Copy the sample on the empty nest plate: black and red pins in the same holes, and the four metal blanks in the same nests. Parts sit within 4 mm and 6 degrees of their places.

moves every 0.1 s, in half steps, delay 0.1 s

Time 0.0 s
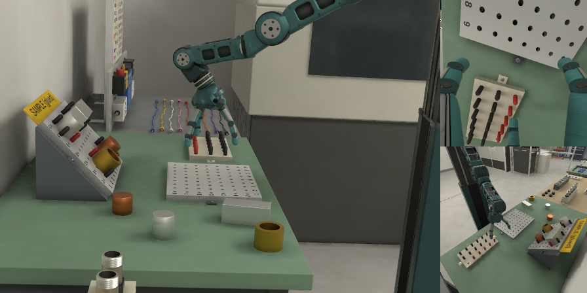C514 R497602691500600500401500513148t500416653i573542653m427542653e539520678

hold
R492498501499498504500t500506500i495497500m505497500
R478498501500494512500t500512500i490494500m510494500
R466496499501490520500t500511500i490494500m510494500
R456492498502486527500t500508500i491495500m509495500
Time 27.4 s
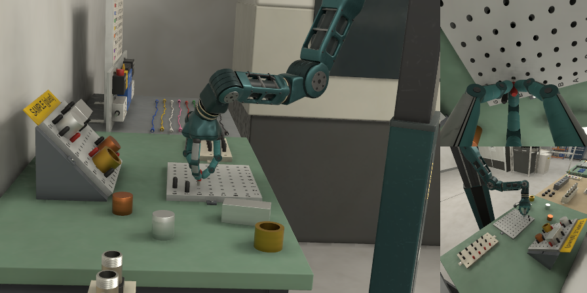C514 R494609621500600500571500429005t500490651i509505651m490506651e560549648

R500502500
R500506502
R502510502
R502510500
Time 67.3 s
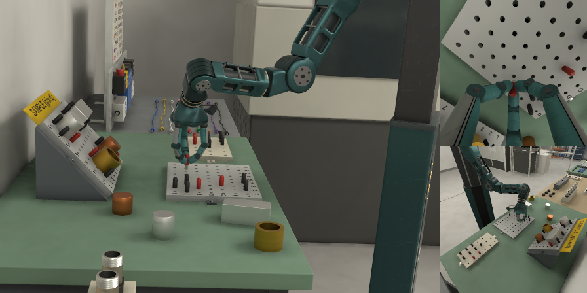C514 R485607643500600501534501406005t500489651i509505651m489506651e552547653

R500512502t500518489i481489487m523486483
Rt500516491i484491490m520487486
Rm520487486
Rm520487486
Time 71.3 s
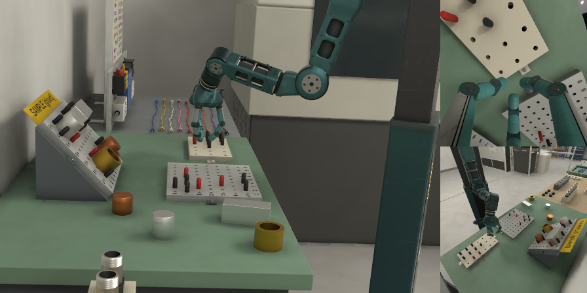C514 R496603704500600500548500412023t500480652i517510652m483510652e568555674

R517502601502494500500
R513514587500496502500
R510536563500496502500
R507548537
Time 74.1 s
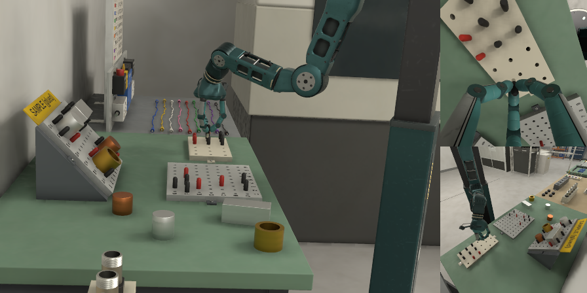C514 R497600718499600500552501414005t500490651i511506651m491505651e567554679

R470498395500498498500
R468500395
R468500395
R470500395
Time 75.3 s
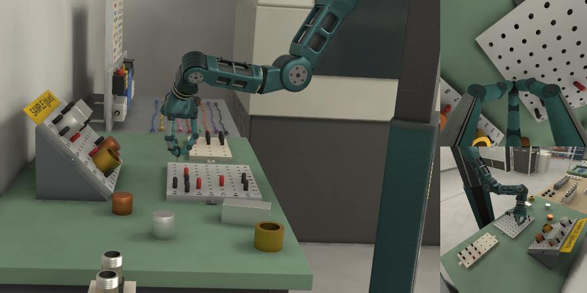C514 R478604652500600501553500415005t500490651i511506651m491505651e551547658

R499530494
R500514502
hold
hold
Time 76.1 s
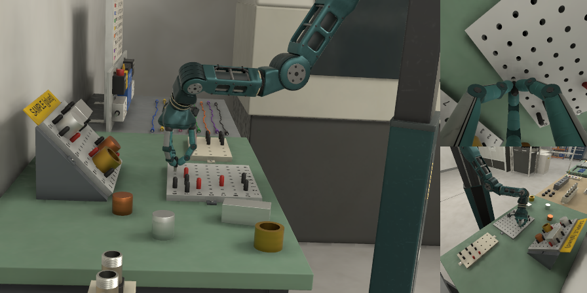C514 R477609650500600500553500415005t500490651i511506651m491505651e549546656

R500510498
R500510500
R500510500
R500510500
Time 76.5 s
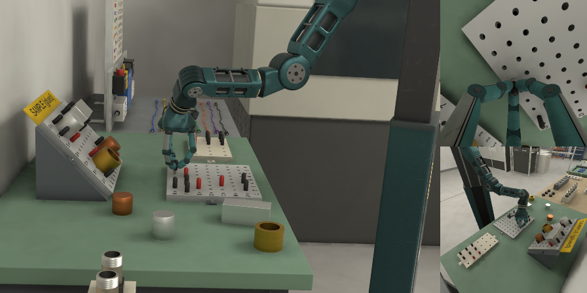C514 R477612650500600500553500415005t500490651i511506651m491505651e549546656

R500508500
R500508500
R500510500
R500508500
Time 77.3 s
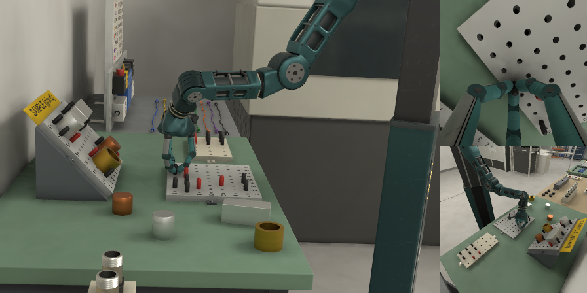C514 R477614650500600500553500415005t500490651i511506651m491505651e548546656

R500498500t500499500i501500500m499500500
R502496500
R500492500t500499499i501501499m499501499
R500486500t500498499i501501499m499501499
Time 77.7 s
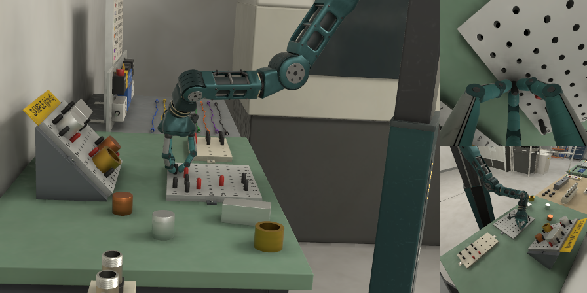C514 R477614650500600500553500415010t500488652i513507652m489506652e548546656

R501464504t500495500i504502500m495503500
R506448513t500493501i505503501m494504501
R518456544i504502501
R528476575
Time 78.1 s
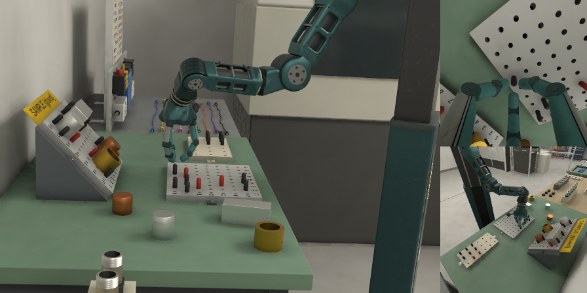C514 R478605652499600500553500415021t500482652i517510652m484509652e550547657

R534490592
R537496596
R535500598
R535502596
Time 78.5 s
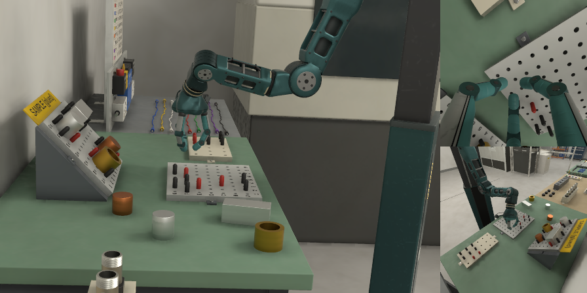C514 R485603672500600500553500415024t500480652i518510652m483510652e559552665

R536500594502498500500
R536500594
R537500596
R535500596
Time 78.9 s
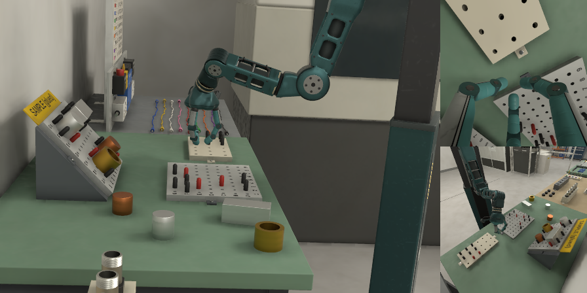C514 R493603694500600500554500416024t500480652i518510652m483510652e567555671

R535500596
R534500594
R536500594
R536500594
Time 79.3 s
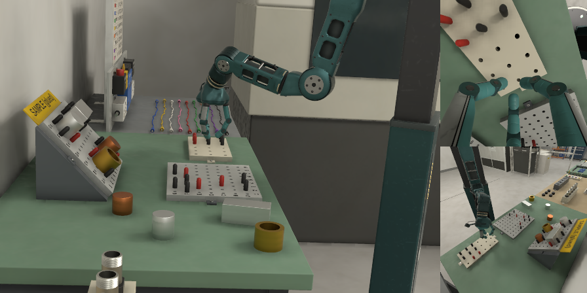C514 R501603715500600500554500416024t500480652i518510652m483510652e571555676

R534502594
R532506593
R525526571
R516546544
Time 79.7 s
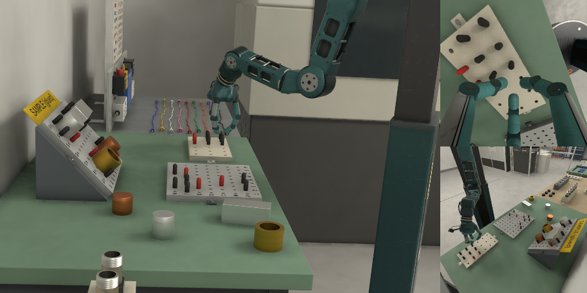C514 R508605735500600500554500416024t500480652i518510652m483510652e572555682

R509548519
R503536506
R500520500
hold
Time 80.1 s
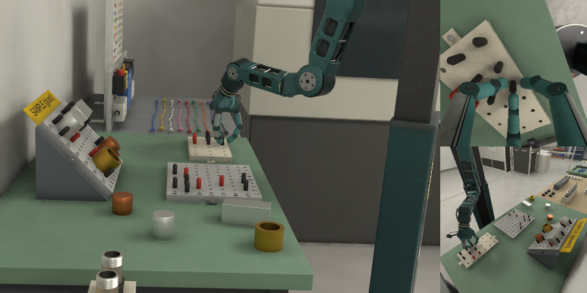C514 R510614739500600500554500416024t500480652i518510652m483510652e572554684

hold
hold
R500500500500498500500t500504500i497498500m504498500
hold
Rt500504500i497498500m504498500
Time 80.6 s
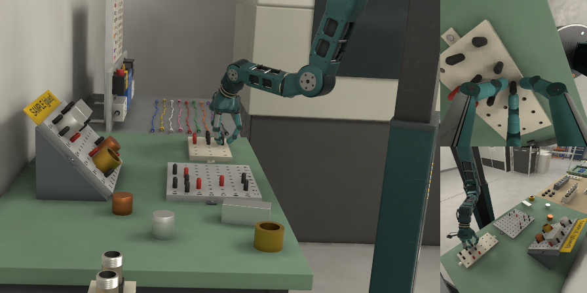C514 R510614739500600500555500416020t500482652i517510652m484509652e572554683

Rt500504500i497498500m504498500
Rt500504500i497498500m504498500
Rt500504500i496498500m504497500
Rt500503500i496498500
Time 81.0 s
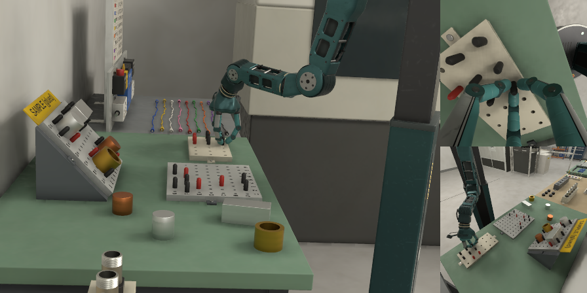C514 R510614739500600500555500416011t500487652i513507652m488507653e572554683

Rt500501500i499500500m501499499
Rt500510495i488493493m513492492
Rt500518489i479488485m523487484
R500494500t500514492i484491489m518490488
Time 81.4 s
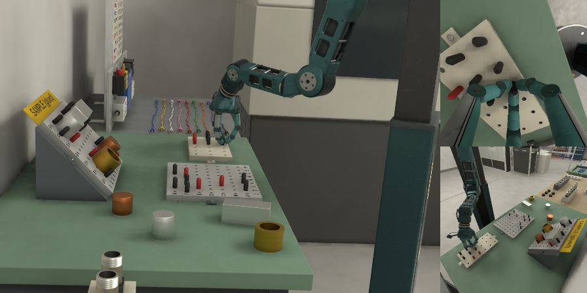C514 R510614739500600500555500416007t500489652i511506652m490506652e572554683

R502482498t500512494i485492491m516491490
R502464498
R499446496
R495442474500498500500t500512493
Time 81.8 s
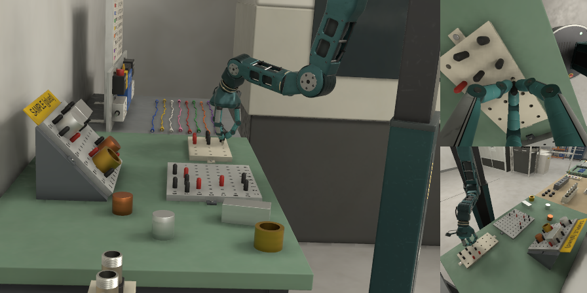C514 R510608739500600500555500416006t500489652i511506651m491505652e572555683

R486454439500496500500t500513493i485491490m516490489
R480472410500494500500t500514492i483490489m518489488
R479488398500492498500t500516491i481489487m520488486
R478498394498492498500t500517490i480488486m521487485
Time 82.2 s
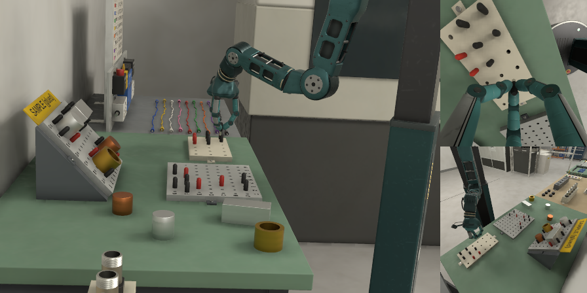C514 R507600724500600501558501418006t500489652i511506651m491505652e574556679

R478500396498492500500
R479500398498490500500
R478500396498490500500t500514492i482490488m519489487
R478500396498492500500t500516490i480488486m521488485
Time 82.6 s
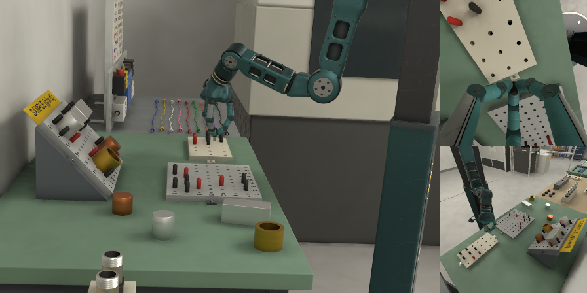C514 R502599701500600501563501422006t500489652i511506651m491505652e576556673

R478500396498492500500t500517490i479488485m522487484
R478500396498492500500
R478502396498492500500t500516491i480488487m521488486
R478502396500492498500t500518489i478487484m523487483
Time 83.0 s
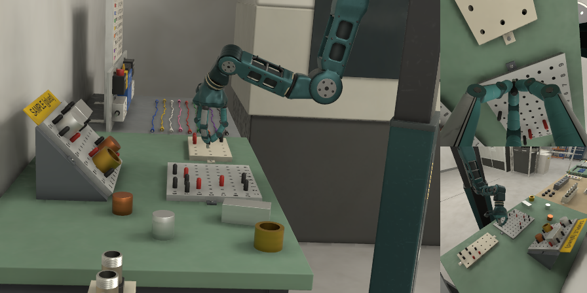C514 R498599678499600501568501426006t500489651i510506651m491505652e575556669

R478500396500492498500t500515491i481489487m520488486
R480510404498492500500t500512493i485491490m516490489
R484530421498492500500t500513492i484490489m517490488
R489540447t500516491i481489487m520488486
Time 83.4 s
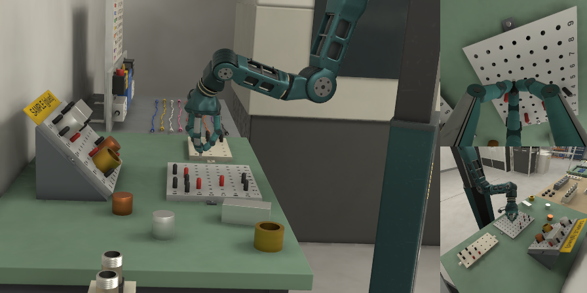C514 R493602656500600501572501431006t500489652i511506651m491505652e569555664

R495540478498498500500t500518489i478487484m523486483
R499528496t500520488i476486482m525485481
Rt500518490i479487485m522487484
R500502500t500514493i483490489m518489488
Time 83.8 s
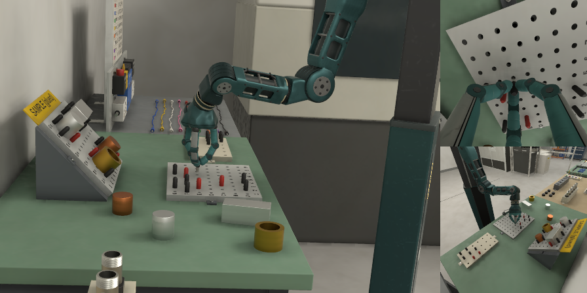C514 R492609651500600500573500432005t500489651i510506651m491505652e567554662

Rm518489488
Rm517489488
R500502500i484490490m517490489
R498506502
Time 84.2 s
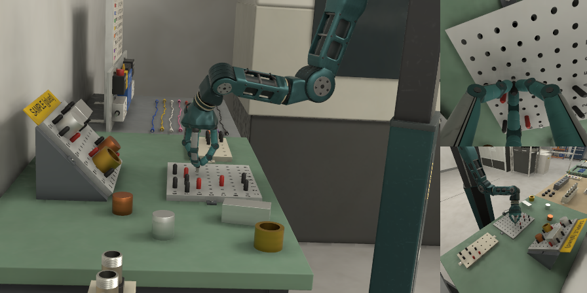C514 R492609651500600500573500432006t500489652i511506651m491505652e567554662

R498510502t500513493i485491490m516490490
R500510500
R500510500t500512493m516490490
R500510500m516490490
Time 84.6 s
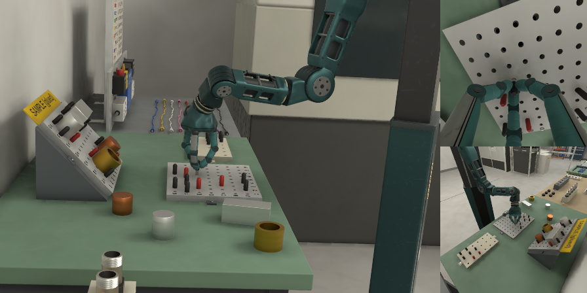C514 R492611651500600500573500432006t500489652i511506651m491505652e567554662

R500510500i485491491m515490490
R500510500
R500510500t500513493i485491490m516490489
R500510500
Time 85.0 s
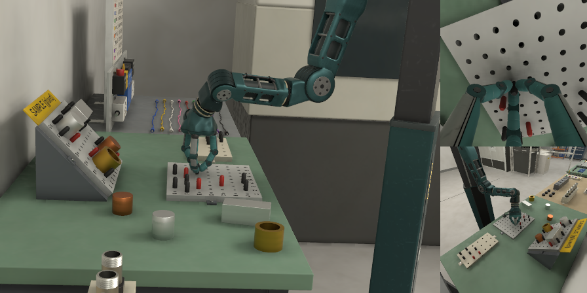C514 R492613651500600500573500432006t500489652i511506651m491505652e567554662

hold
R500502500
Ri484490490m517490489
hold
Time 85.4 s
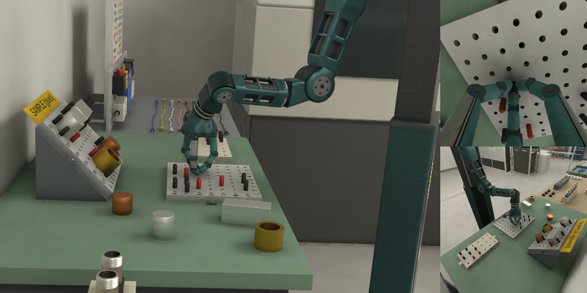C514 R492614651500600500573500432006t500489652i511506651m491505652e567554662

Rt500516491i481488487m519488486
Rt500508496i490494494m510494494
R500500500t500499500i500500501m500500501
Ri501500500m499500500
R500500500t500499500i501501500m499501500
R500496500t500498499i502501499m499501499
R500490500m498501499
R500474502t500494500i505503500m494503500
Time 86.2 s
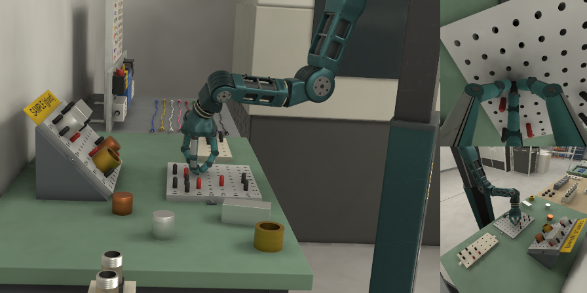C514 R492614651500600500573500432011t500486651i513508651m488507652e567554662

R501452506
R502450530500502500500t500496501i503502501
R505466570500504500500
R508482596500504500500
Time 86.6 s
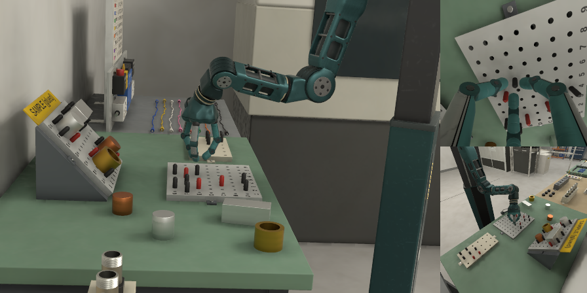C514 R492605656500600500573500431022t500481652i517510652m483510652e568554663

R509494604500504500500t500499500
R508498606500506500500
R508500606502506500500
R507500604502504500500
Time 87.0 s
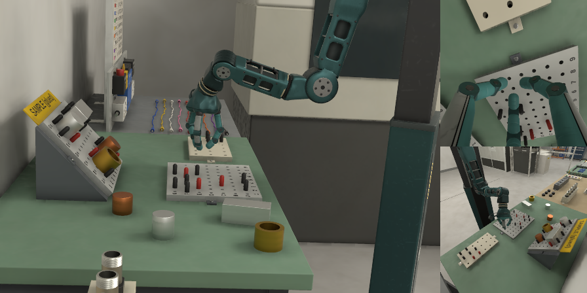C514 R494603679500600499570500428024t500480652i518510652m483510652e572556669

R509500604502504500500
R509500604502506500500
R509500604
R507500604500504500500
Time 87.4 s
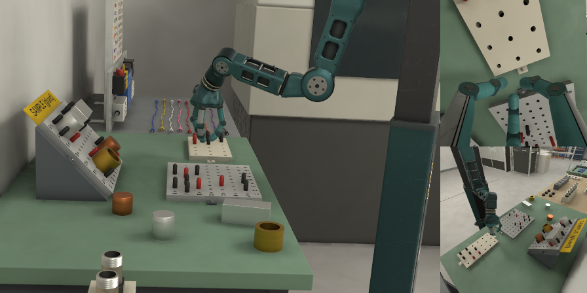C514 R496603702500600500567500426024t500479652i518510652m483510652e572556673

R507500604500506502500
R509500604502506502500
R509500604502504500500
R506514590502504500500
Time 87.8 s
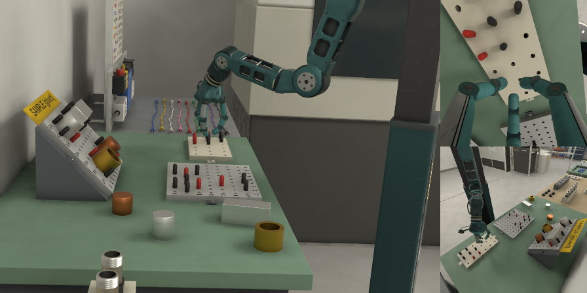C514 R498603725500600500564500424024t500479652i518510652m483510652e568554680

R504538566502504500500
R503548540
R502544514
R500530500
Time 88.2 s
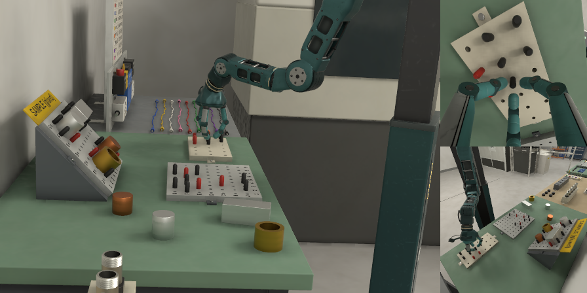C514 R499611739500600500563500422024t500479652i518510652m483510652e564552687

hold
R500502500
hold
hold
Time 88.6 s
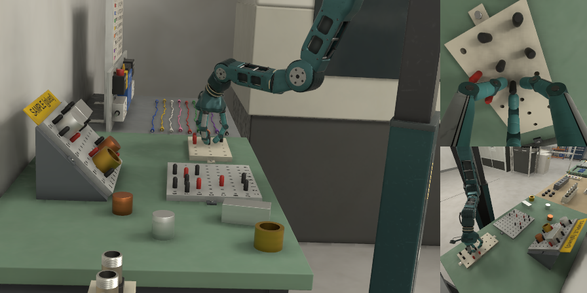C514 R499614738500600500563500422024t500479652i518510652m483510652e564552687

Rt500504500i496498500m504498500
hold
Rt500504500i496498500m504498500
Rt500504500i496498500m504498500
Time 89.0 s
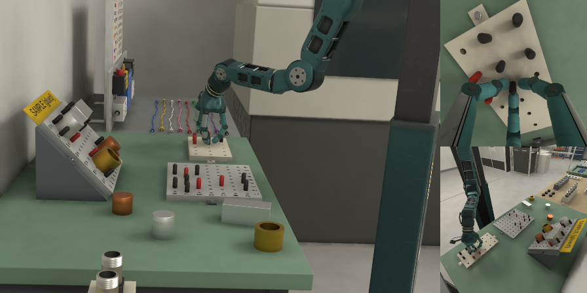C514 R499614738500600500563500422017t500483652i515508652m486508652e564552687

Rt500504500i496498500m504498500
Rt500504500i496498500m504498500
Rt500504498i494497497m506497497
Rt500514492i481489487m519489487
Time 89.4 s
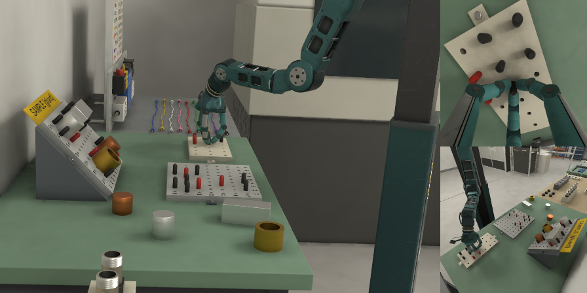C514 R499614738500600500563500422009t500487653i511506653m489506653e564552687

Rt500523485i472484477m529483476
Ri473485479m527484478
R500492500i473485479m527484478
R500482500t500522486i472484477m529483476
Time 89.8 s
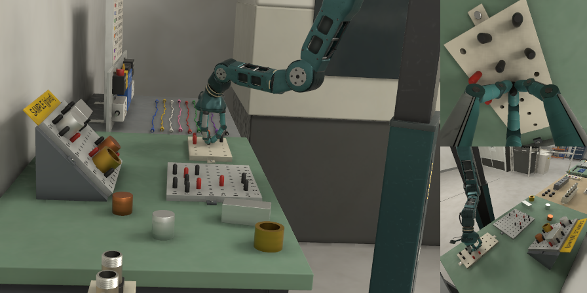C514 R499614738500600500563500422005t500489651i509505651m491505651e564552687

R500466498t500523485i471483476m530483475
R499446496
R493442475
R480452440
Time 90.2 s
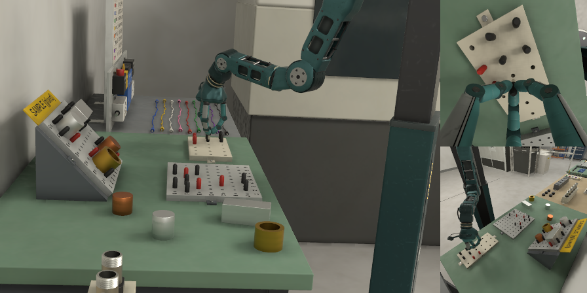C514 R499605737500600501563501422005t500489651i509505651m491505651e565552687

R473472415
R469488403
R469498399
R469500399t500518489i477487483m524486482
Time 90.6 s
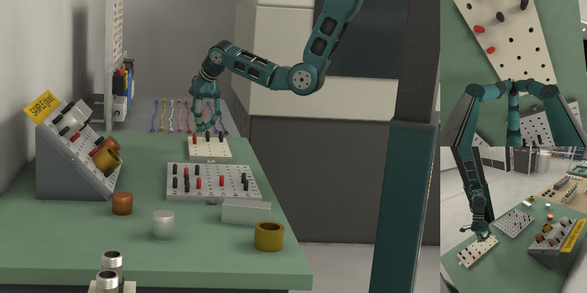C514 R493599718500600501563501422005t500489651i509505651m491505651e564553681

R467500399t500516491i480488486m521487485
R467500399498502500500m522487484
R469500401m522487484
R469500399
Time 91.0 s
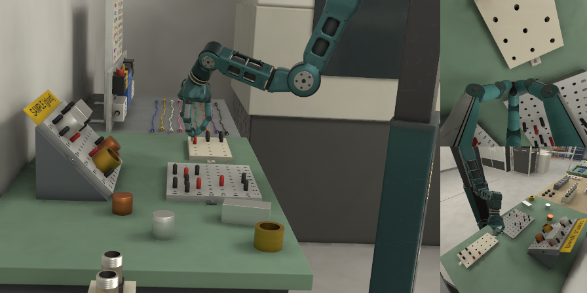C514 R486600696500600501562501422006t500488651i509505651m490506651e562553674

R469500401
R469502399
R470512409
R476530426
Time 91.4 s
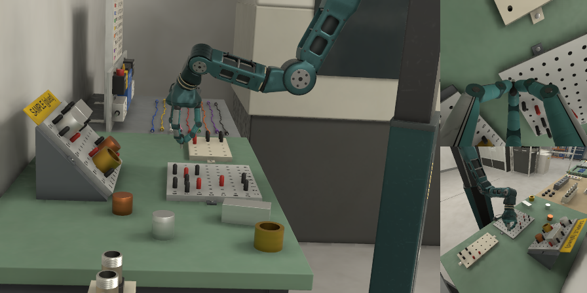C514 R479600674500600500562500422006t500488651i509505651m490506651e556551667

R486540451
R493538479t500518489i477487483m524486482
R499528496t500517490i478488484m523486483
R500512502t500516491i480489486m521487485
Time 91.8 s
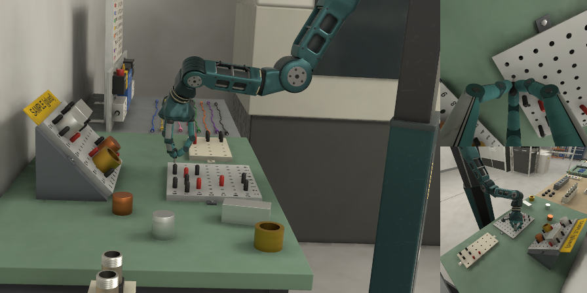C514 R476608665500600500562500422005t500488651i509505651m491505651e552549663

hold
R500500500
hold
R502504500
R502508500
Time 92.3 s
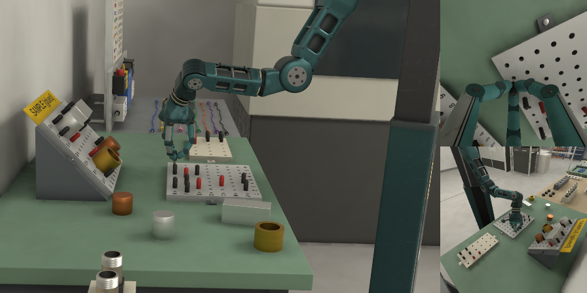C514 R476609665500600500562500422006t500488651i509505651m490506651e552549663

R500510500
R500508500
R500508500
R500510500
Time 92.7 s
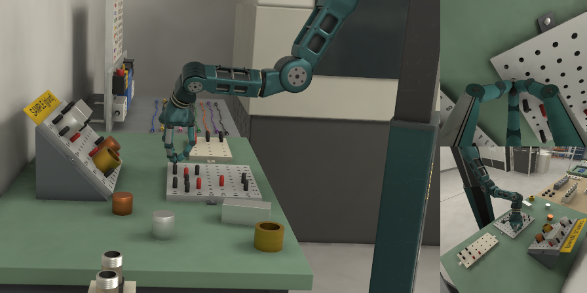C514 R476611665500600500562500422006t500488651i509505651m490506651e552549663

R500510500
R500510500
R500510500
R500510500
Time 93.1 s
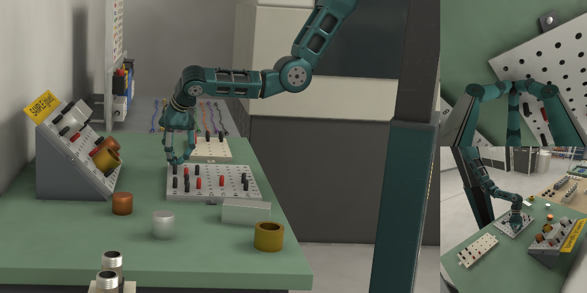C514 R476613665500600500562500422006t500488651i509505651m490506651e552549663

R500508500
hold
Rt500517490i479488485m522486483
Ri480488486m521487484
Rt500516491m521487485
